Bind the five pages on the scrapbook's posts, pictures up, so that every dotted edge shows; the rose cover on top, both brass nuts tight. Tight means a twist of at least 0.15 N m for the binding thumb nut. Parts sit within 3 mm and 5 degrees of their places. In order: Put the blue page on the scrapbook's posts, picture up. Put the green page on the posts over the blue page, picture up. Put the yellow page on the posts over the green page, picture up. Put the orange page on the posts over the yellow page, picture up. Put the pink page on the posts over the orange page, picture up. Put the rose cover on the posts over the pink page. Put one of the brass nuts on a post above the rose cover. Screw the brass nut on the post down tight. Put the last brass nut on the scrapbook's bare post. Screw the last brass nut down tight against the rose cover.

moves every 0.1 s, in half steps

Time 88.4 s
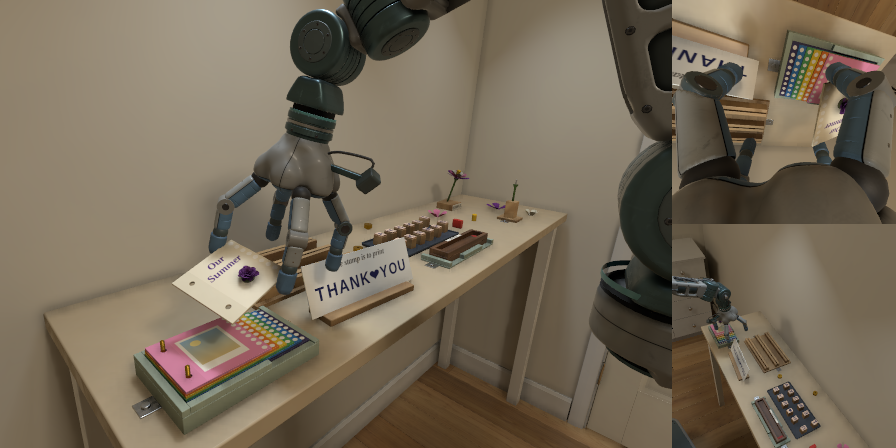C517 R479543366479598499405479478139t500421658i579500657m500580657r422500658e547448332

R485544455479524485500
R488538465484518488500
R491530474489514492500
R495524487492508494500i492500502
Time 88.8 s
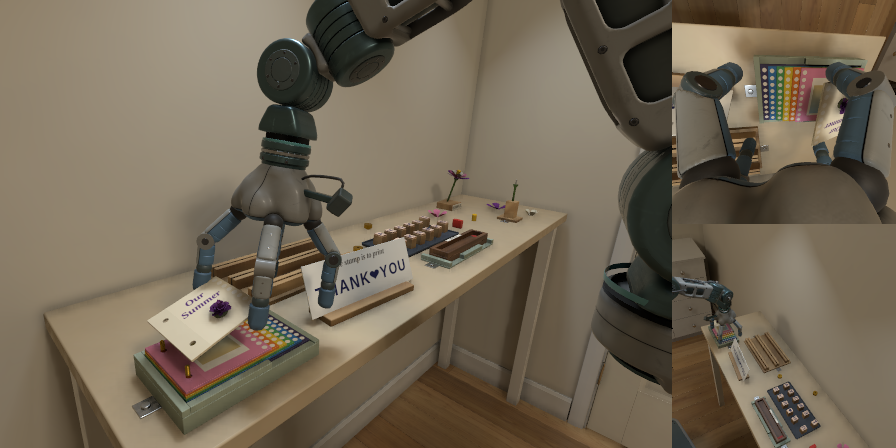C517 R476552358487599489401487495139t500421658i579500657m500579658r422500658e539453335

R497514493497504498500
R500506497m500492501
R501500498500500500500
hold
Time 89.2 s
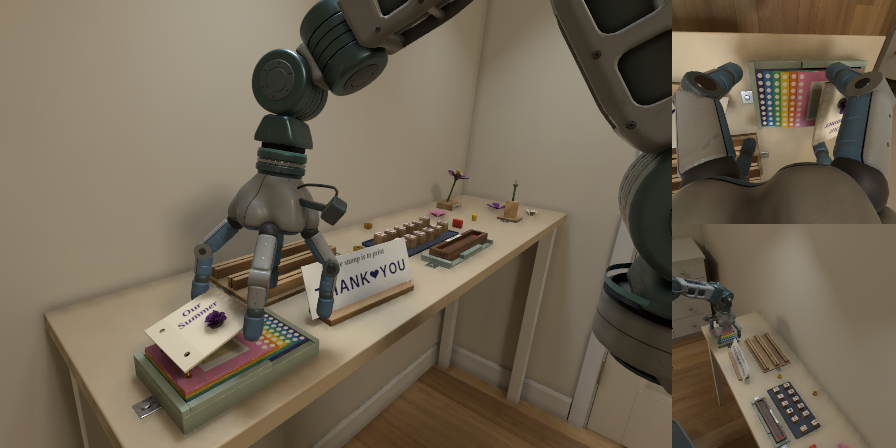C517 R476554357488599488401488497139t500421658i579500658m500579658r422500658e538454335

hold
Ri492500501
R500502500
R498508499499500502500
R498512499t500498499i494500501m500494501r498500499
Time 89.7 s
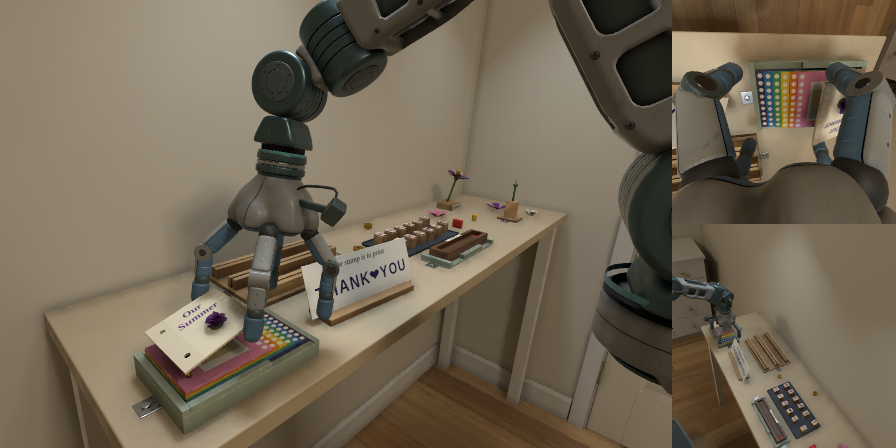C517 R476554357488599488401488497139t500421658i579500658m500579658r422500658e538454336

R499512502t500498500r498500500
R500510500
R500506500m500495501r499500500
Ri495500501
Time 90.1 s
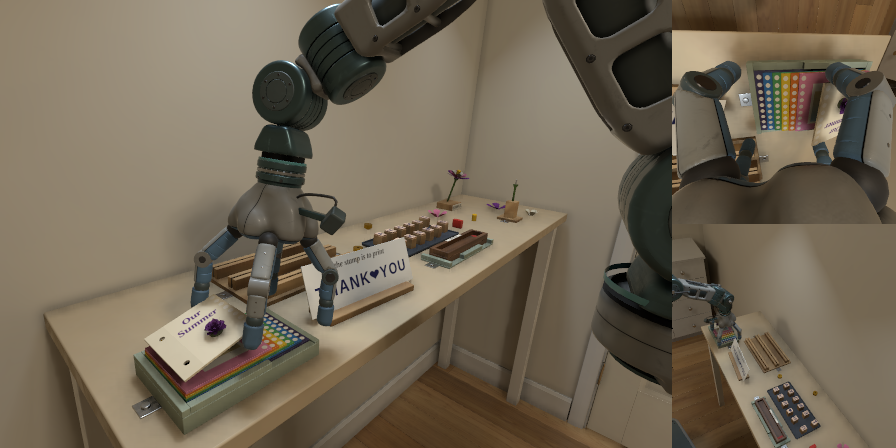C517 R475557357488598487401487497141t500419658i579500658m500579657r420500658e537454336

R503502500
hold
R500502500
R499500502m500495502
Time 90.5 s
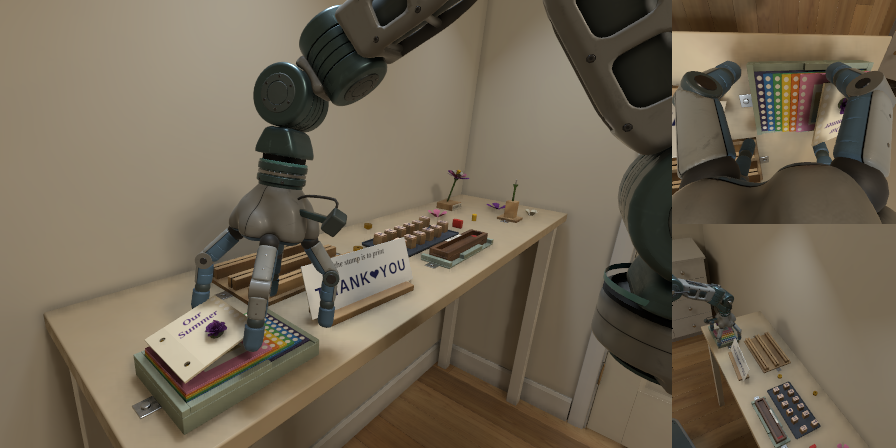C517 R476557357488598487401487497142t500419658i579500658m500580657r420500657e537454336

R498500503i496500502
R499502502
R500502500501500498500i496500501m500495501
R501502498
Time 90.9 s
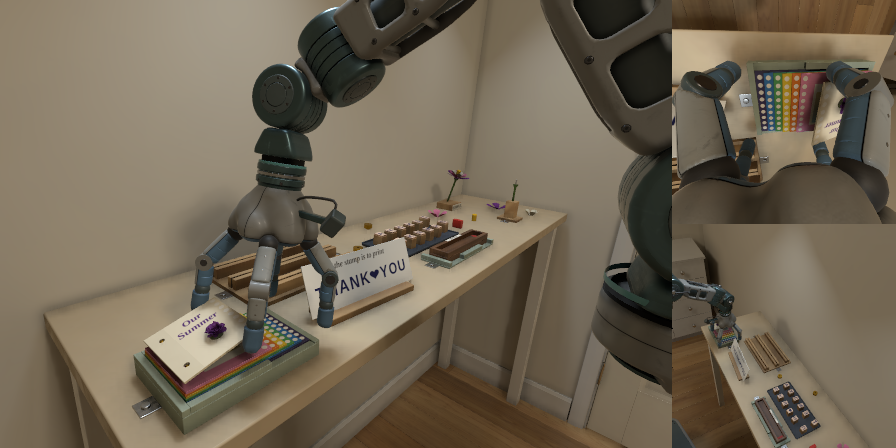C517 R476557357488599488401488497142t500419658i580500658m500580658r420500657e537455336

R500504497502500497500
hold
R498502499m500496500
hold
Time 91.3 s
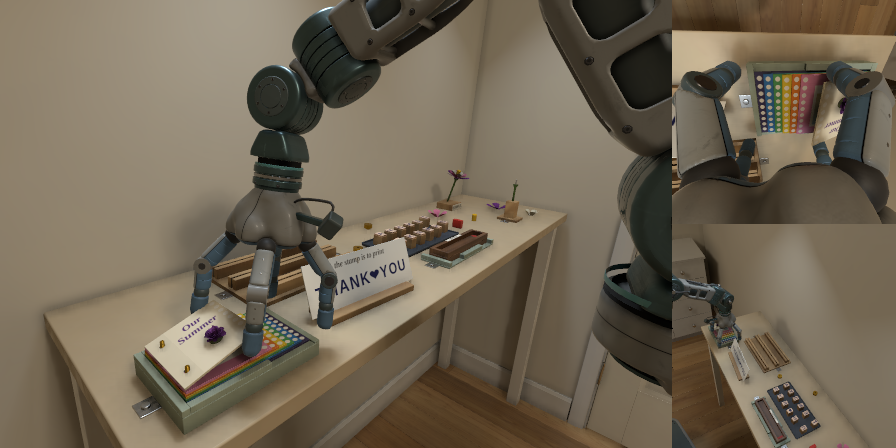C517 R475558357490599489401489497142t500419658i580500658m500580658r420500657e536455336

hold
R502502501504500498500
R502504501506500495500
R502504501507500493500i495500500
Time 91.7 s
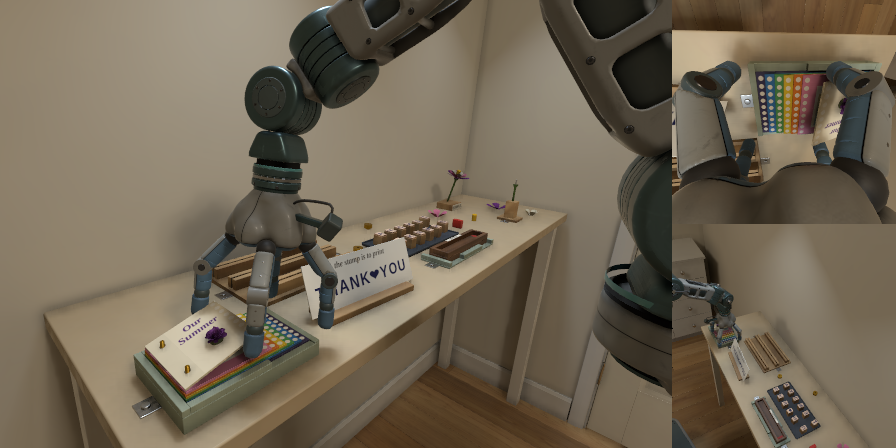C517 R476559357492599491400491497142t500419658i580500658m500580657r420500657e535455335

R500504503507500493500
R502506501510500492500
R500506500510500492500t500494500i502500501m500503501r494500500
R500504500507500493500t500493500i504500501m500505501r493500500
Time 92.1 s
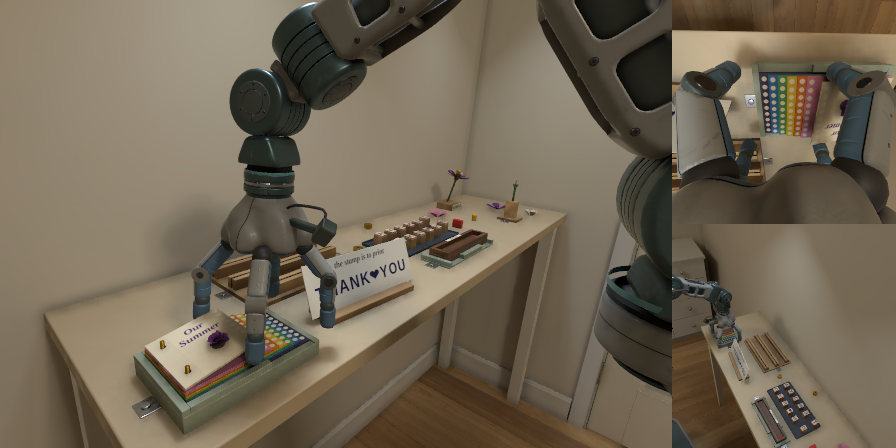C517 R476560358497600497400497496145t500418658i581500657m500581657r419500657e533456332

R502504501506500495500i505500501m500505501
R503502502505500496500i505500501m500504500
R503502502i504500500
R504500505
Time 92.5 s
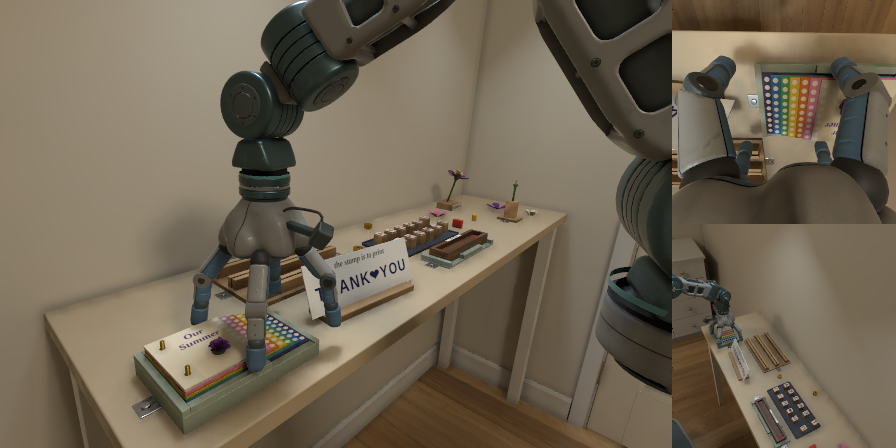C517 R476560358500600501400500496156t500412658i587500658m500586658r413500657e532456331

hold
hold
R502500501
hold
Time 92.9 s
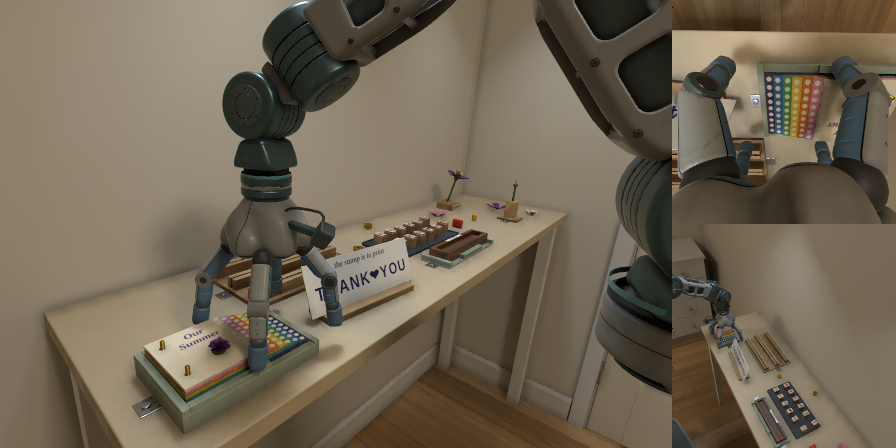C517 R477560359500600501400500496156t500412658i588500658m500587658r413500657e532456331

hold
R500490500
R500478500t500505500i495500499m500495499r506500500
R503464502t500512500i489500499m500489499r512500500
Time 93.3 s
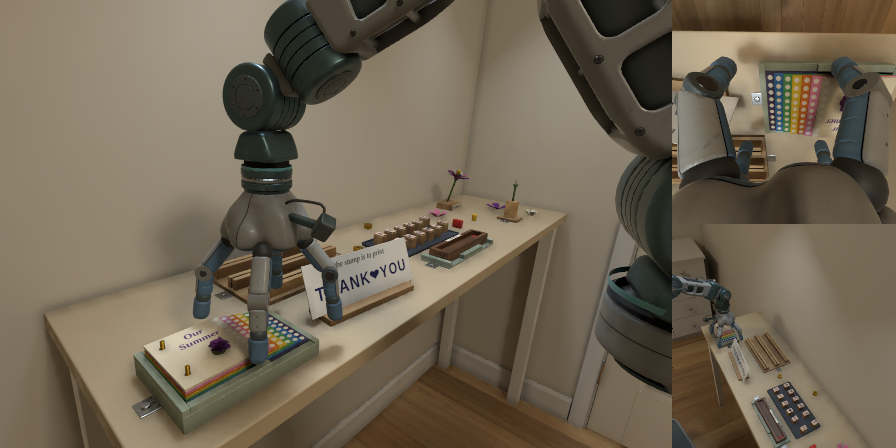C517 R477557359500600501400500496150t500415658i585500658m500584658r415500658e533456331

R508456506498498499500i489500500r512500500
R520450514498494499500t500511500i489500500m500488500r511500500
R531448519500490500500t500511500i488500500m500488500r511500500
R545448527500488500500t500511500i489500500m500487500r512500500
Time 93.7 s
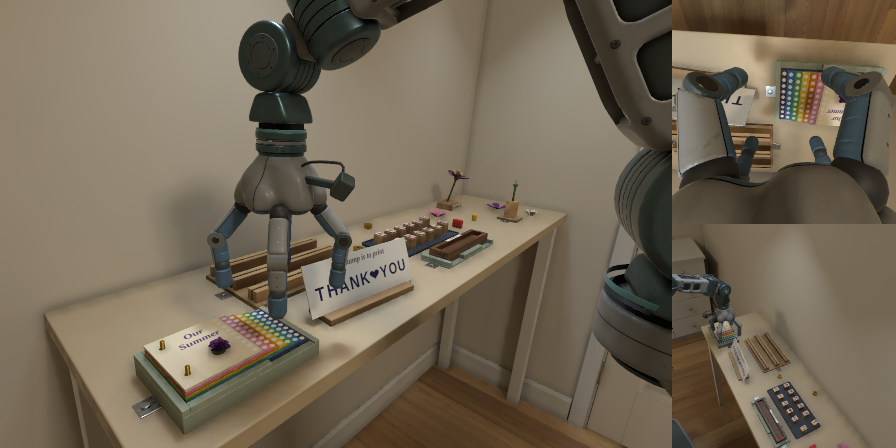C517 R482546362500600500400500491121t500430658i571500658m500570657r430500658e539452331

R558452536500486500500t500511500i489500500m500488500r512500500
R568460546498484499500t500511500i488500500m500488500r511500500
R578466550500480497500t500511500i488500500m500488500r512500500e551482504
R582472553500480497500t500511500i488500500m500488500r512500500e551484504
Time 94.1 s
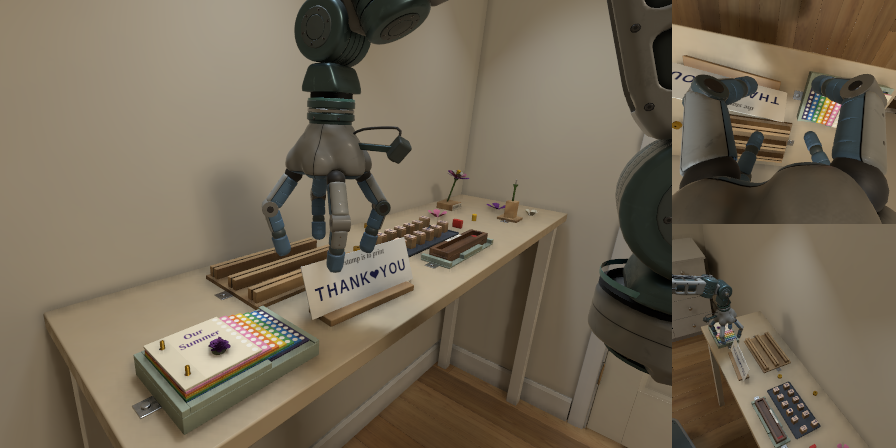C517 R497538372500600500403500478093t500444658i558500658m500556657r443500658e550447332

R582476550500482500500t500512500i488500500m500488500r512500500e549486507
R574480547500484500500t500512500i488500500m500488500r512500500
R563482542500486497500t500513500i488500500m500488500r512500500
R550486533500488497500t500513500i487500500m500488500r513500500
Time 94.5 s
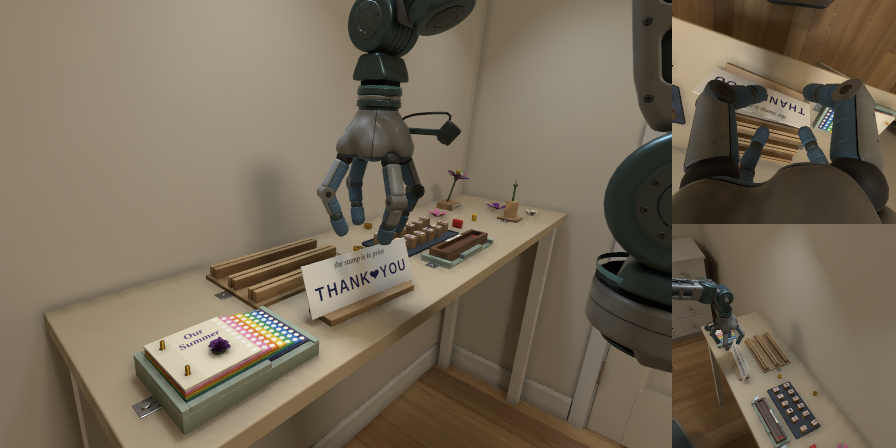C517 R512534381500600500406500466064t500459658i544500658m500542658r457500658e560445333

R540490526500490500500t500513500i487500500m500488500r513500500
R524494514t500506500i488500500m500495500r507500500
Rt500504500i494500500m500495500r506500500
Rt500503499i498500499m500498499r503500499
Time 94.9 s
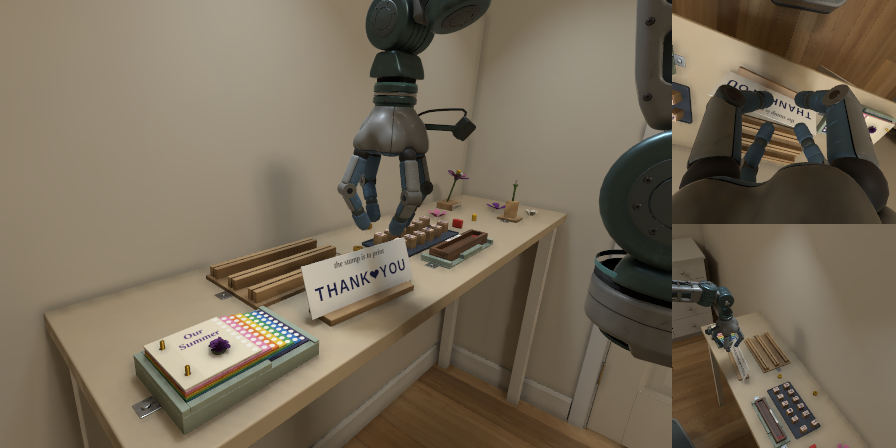C517 R517533384500600500407500463047t500468658i532500658m500534658r467500658e563444334

Rt500506498i495500498m500492498r507500498
Rt500501500i498500500m500497500r502500500 B501500499
B507500493
R500500500 B520500481
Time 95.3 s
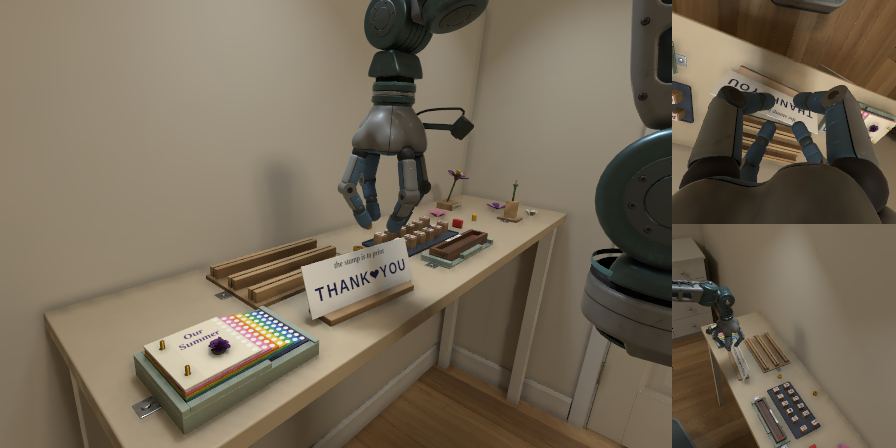C517 R516532386500600500407500464041t500470658i530500657m500530657r470500657e562444335

R499502504 B534499467
Rt500499500 B545498455
B553497448
B558497445
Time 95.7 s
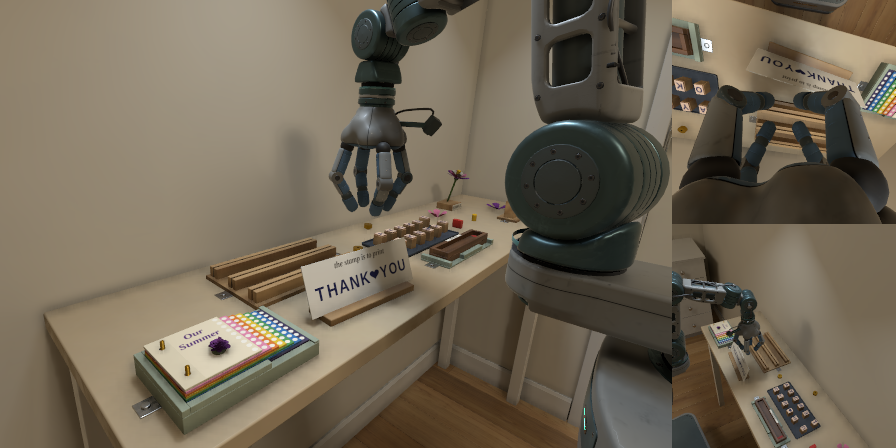C517 R513533412500600500402500478042t500469658i530500658m500530657r470500658e552444352

B559497445
R502500501 B557497447
B551497452
B542498461
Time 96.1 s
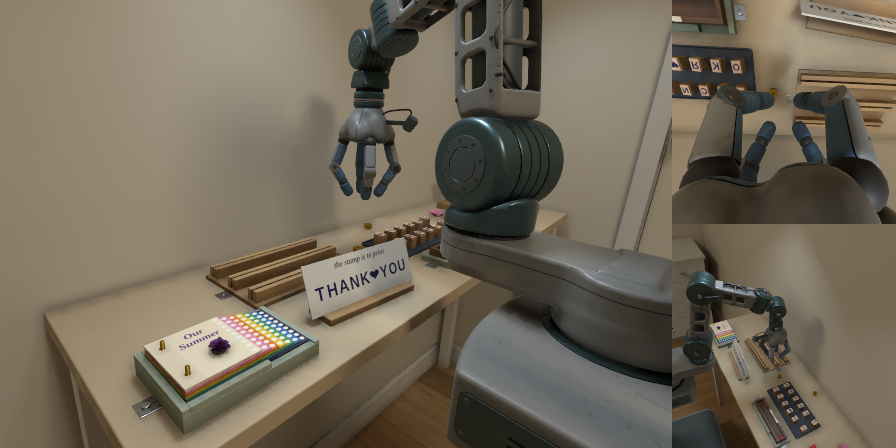C517 R513533442500600500400500494042t500469658i530500658m500530657r470500658e542444377

R501498498 B531499473
B517499485
R499498496
hold
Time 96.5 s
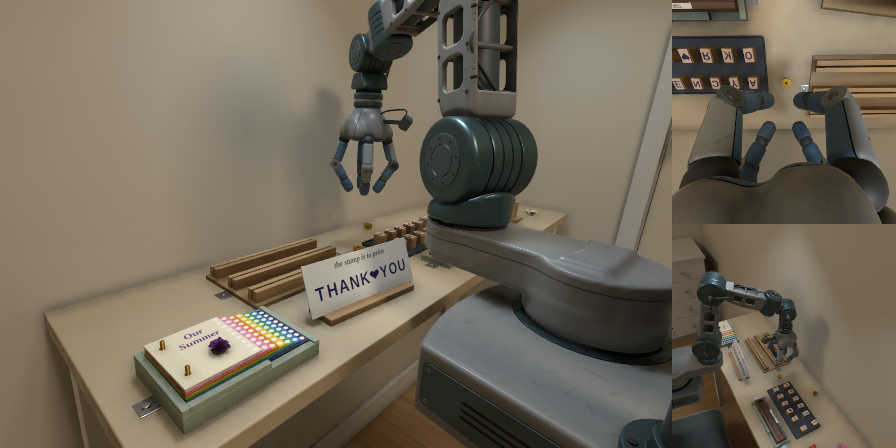C517 R513533449500600500400500498042t500469658i530500658m500530657r470500658e540444386

hold
hold
hold
hold
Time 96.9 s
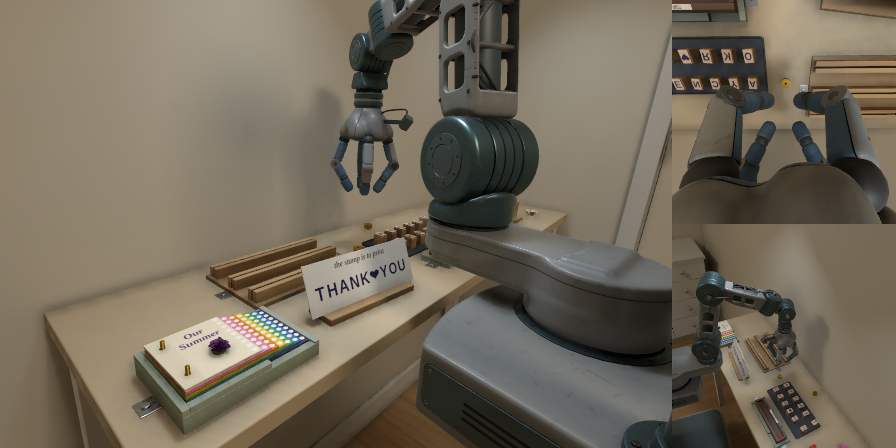C517 R513533449500600500400500498042t500469658i530500658m500530657r470500658e540444386

hold
R500522500 B500500500
R499546498
R499560498
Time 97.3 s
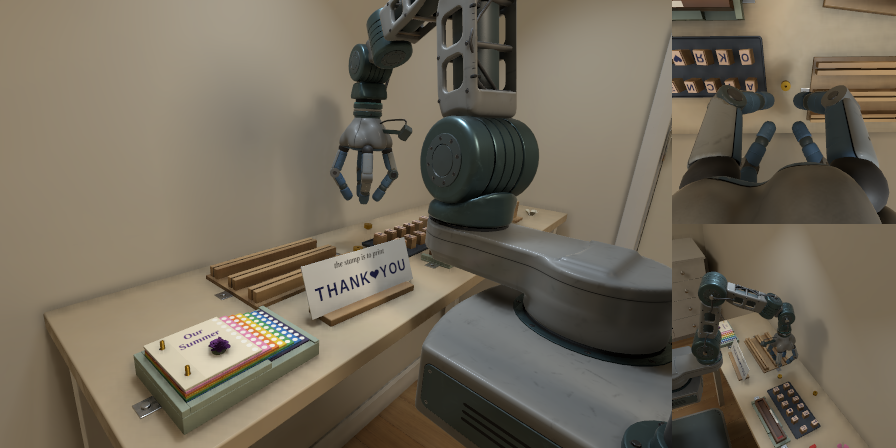C517 R513539449500600500400500498042t500469658i530500658m500530657r470500658e539444388

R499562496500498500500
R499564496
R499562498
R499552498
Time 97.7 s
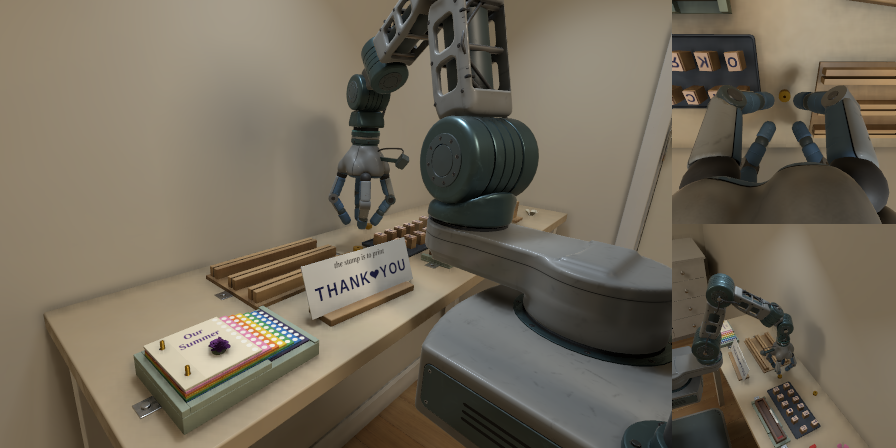C517 R513553448500600499400500497042t500469658i530500658m500530657r470500658e537446393

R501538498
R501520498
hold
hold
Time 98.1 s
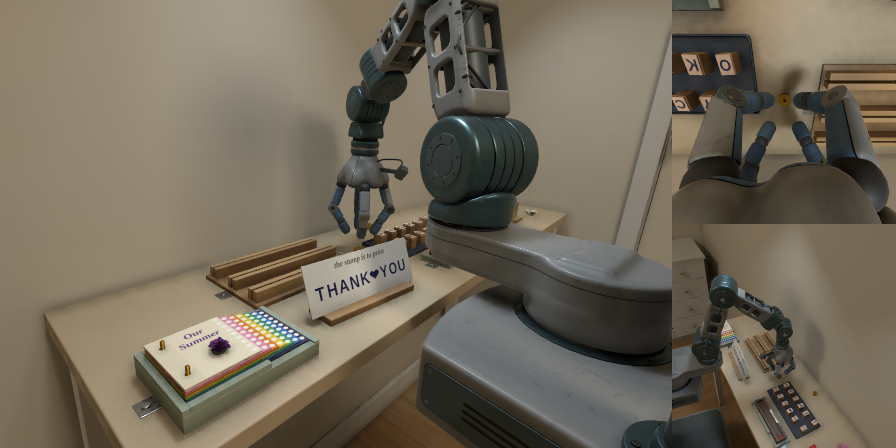C517 R513556448500600500400500497042t500469658i530500658m500530657r470500658e535447396

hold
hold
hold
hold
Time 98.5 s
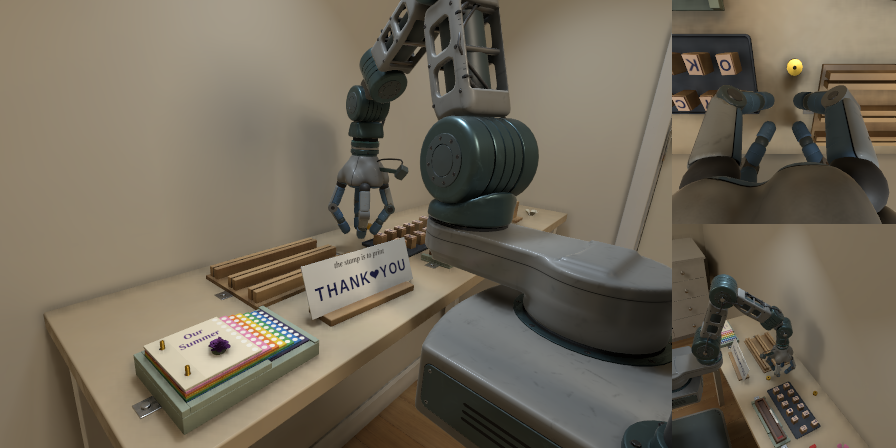C517 R513556448500600500400500497042t500469658i530500658m500530657r470500658e535447395

hold
hold
R504500493500506500500t500503500i497500500m500497500r503500500
R510500486500512500500t500504498i494500498m500495498r506500498
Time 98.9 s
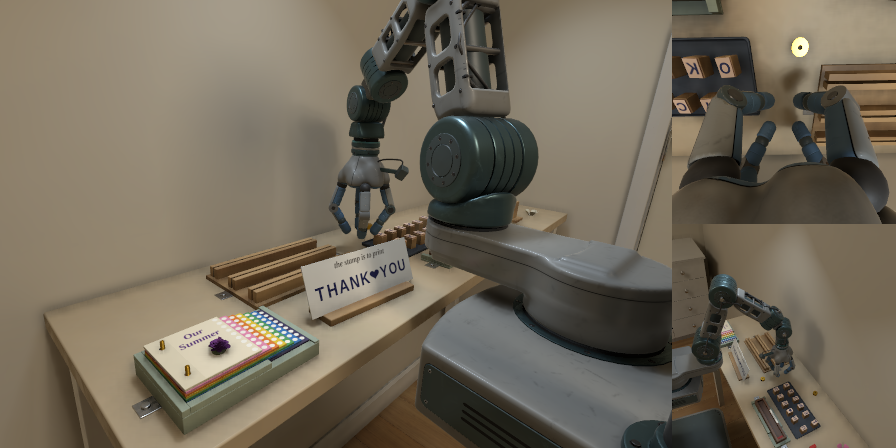C517 R514556447500600500400500500040t500471658i529500658m500529657r471500658e536447395

R514500479500518500500t500503500i498500500m500498500r502500500
R515500473500522500500t500504499i494500498m500494498r506500498
R519500468500526500500t500498501i501500501m500502501r499500501
R522500464500530500500t500499501m500501501
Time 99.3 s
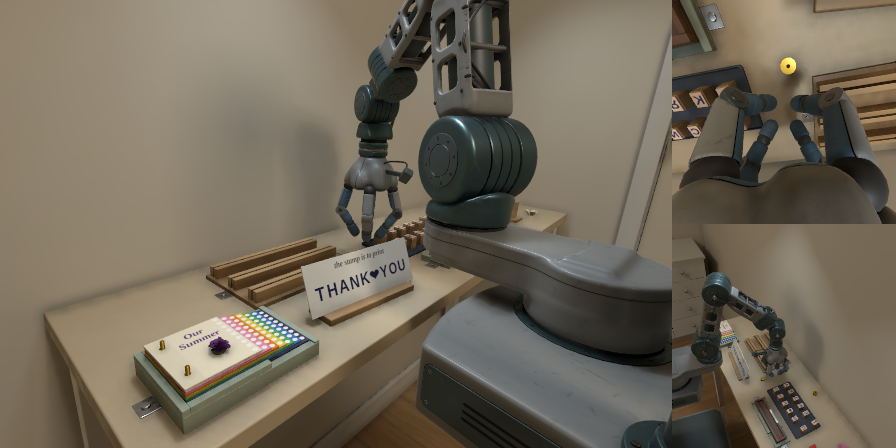C517 R517556441500600500402500518034t500473657i525500657m500526657r474500657e537445390

R522500462501532498500
R520498462501530498500
R519498466500528500500
R518500472500524500500
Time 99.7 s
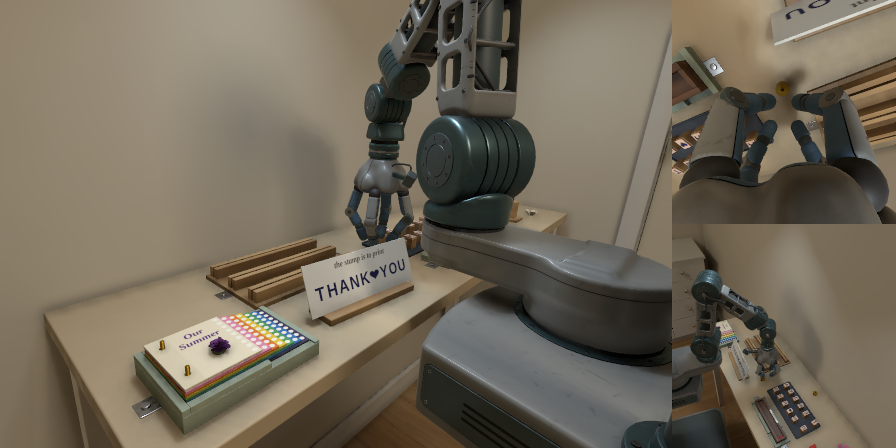C517 R522556433500600501408499539037t500472658i527500658m500528658r473500658e539444382

R514500477498520499500
R509500482498516499500
R507500489
R503500497
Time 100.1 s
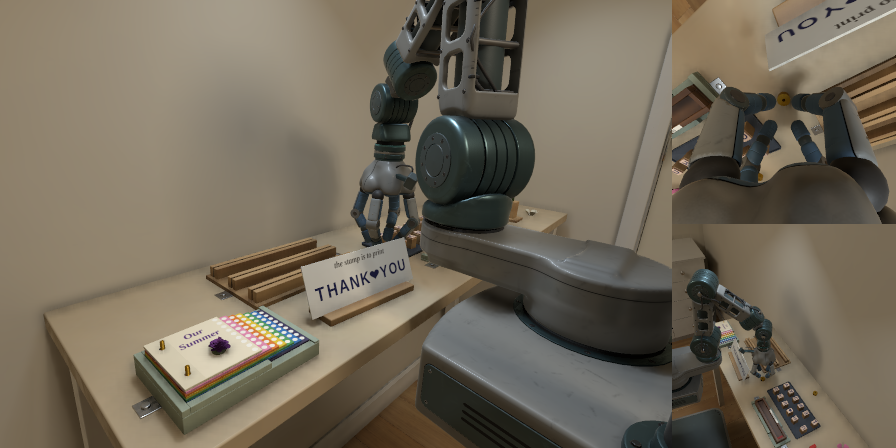C517 R524556430500600500412500547037t500472658i527500658m500528658r473500658e540443378

hold
hold
R500512500
R501524498
R501532498
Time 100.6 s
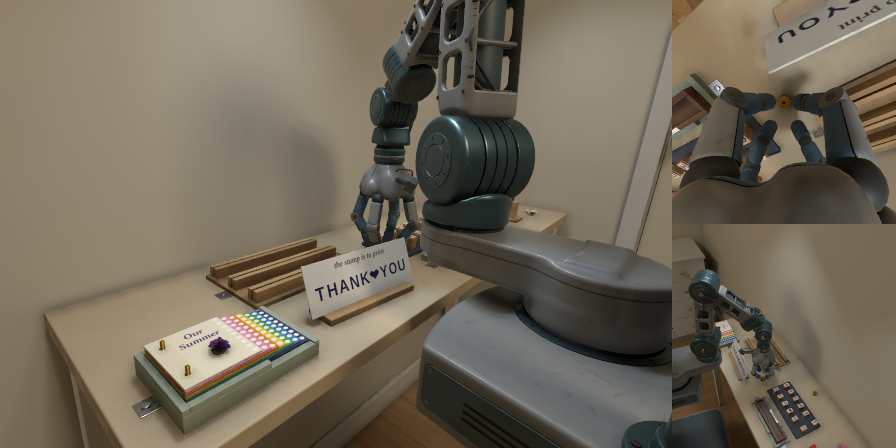C517 R524559430500600500412500547037t500472658i527500658m500528658r473500658e539444380

R500532500
R500528500
R500524500
R501520498
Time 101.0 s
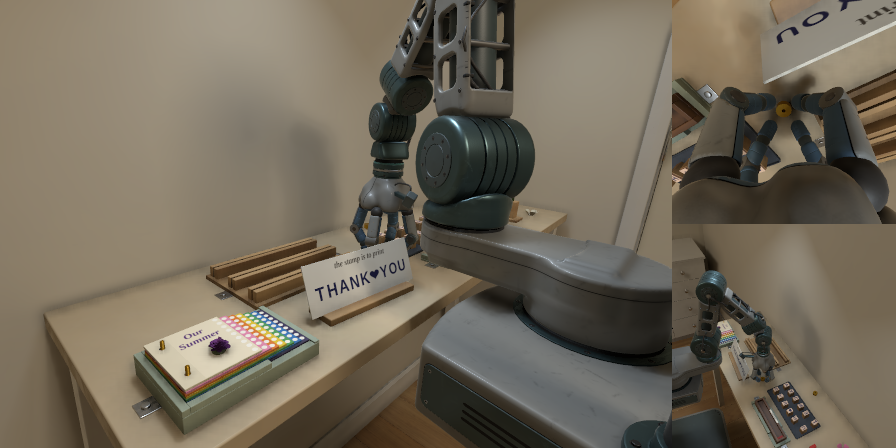C517 R524565430500600500412500547037t500472658i527500658m500528658r473500658e538444386

R500516500
R500512500
R500510500
R500506500
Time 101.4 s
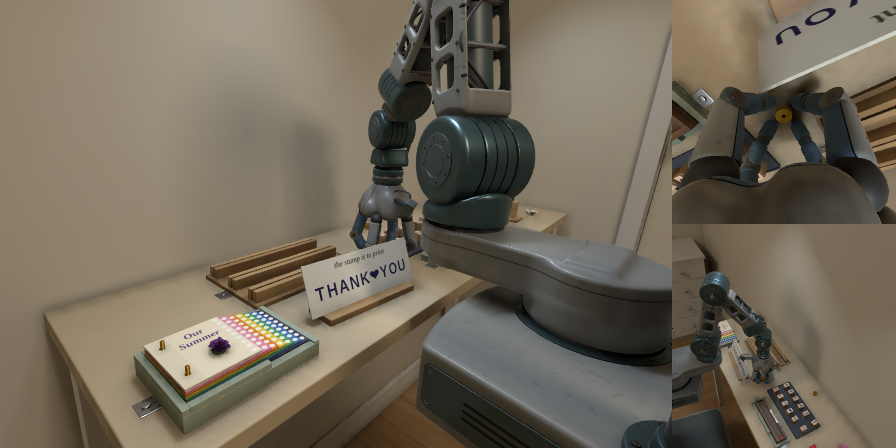C517 R524568430500600500412500547036t500473658i527500658m500528658r473500658e537445388

hold
hold
R500502500t500506500i495500500m500495500r505500500
R500500500
Rt500506500i494500500m500495500r506500500
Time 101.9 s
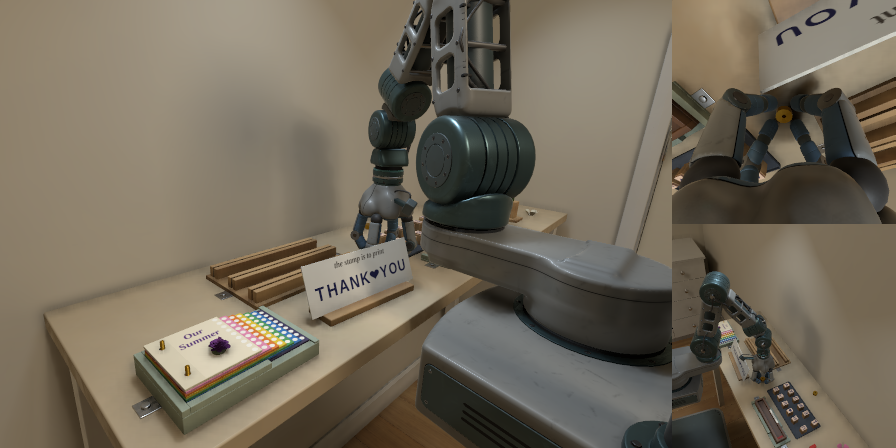C517 R524568430500600500412500547030t500476658i524500658m500525658r476500658e537445388

Rt500506500i494500500m500495500r506500500
Rt500506500i495500500m500495500r506500500
Rt500506500i494500500m500495500r506500500
R498500499t500501500i499500500m500497500r501500500
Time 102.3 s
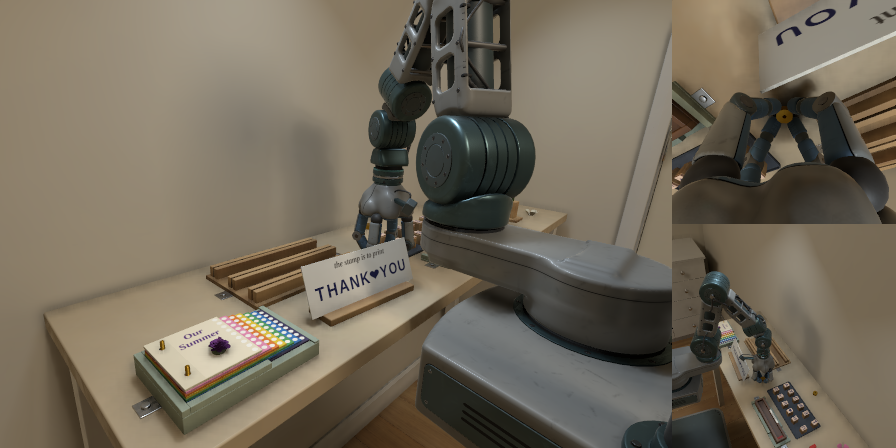C517 R524568430500600500412500547020t500482658i519500658m500520658r481500658e537445388

Rt500505497i492500496m500493496r508500496
R500498500t500510494i486500492m500486492r514500492
R500488500t500513493i481500489m500481490r519500489
R500476500
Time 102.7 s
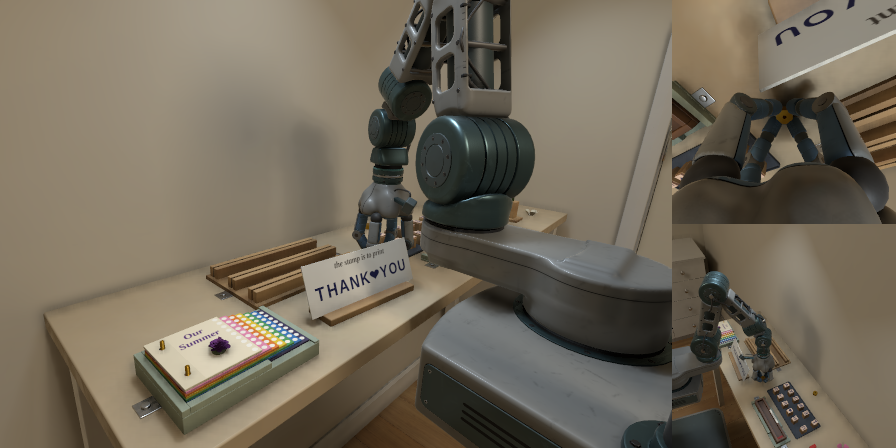C517 R524567430500600500412500547017t500483657i518500657m500519657r482500657e537445387

R499462498500492500500
R497448495500482500500m500483491
R494434490500470500500
R491422485500460500500
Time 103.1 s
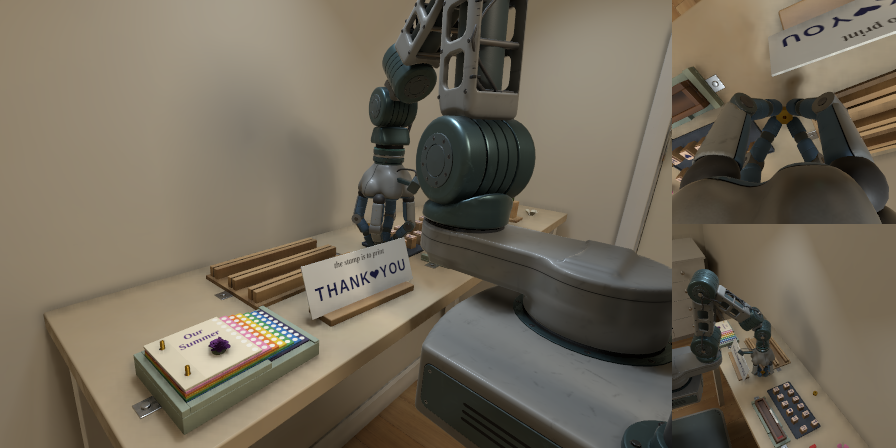C517 R523556429500600500406500535016t500484657i518500657m500519657r483500657e541443377

R488412482498448499500
R485408478498438499500e523504436
R481414470498430499500
R474426458498426499500
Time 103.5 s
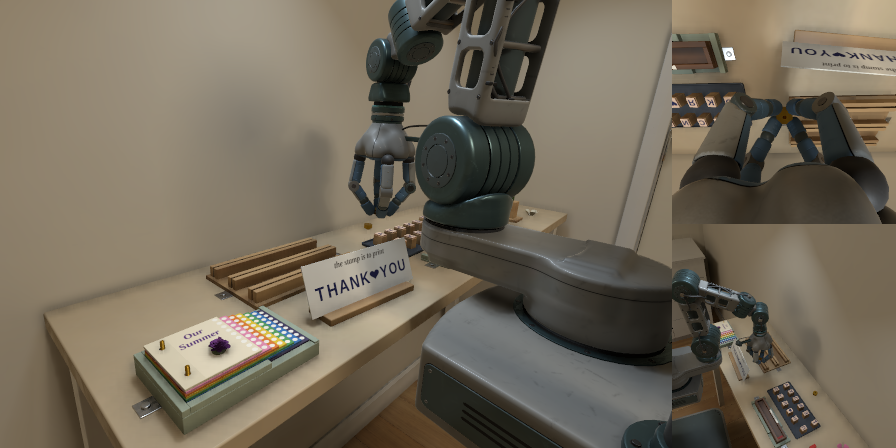C517 R520537424500600500400500492016t500484657i518500657m500519657r483500657e547444362

R468444448498426499500
R460462440498426499500
R453480428498424499500
R447496418498424501500
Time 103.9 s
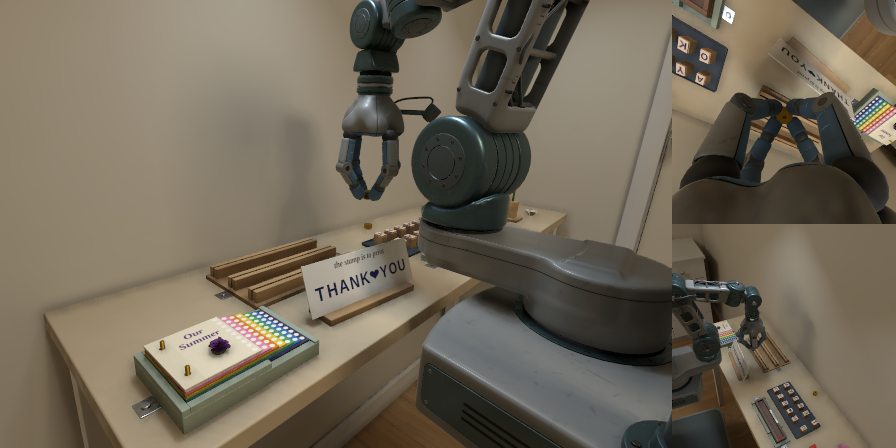C517 R511528411500600500419500441016t500484657i518500657m500519657r483500657e553446354

R445508411499426502500
R444516407500428500500
R442518406498428499500
R440516406498426501500e497498503
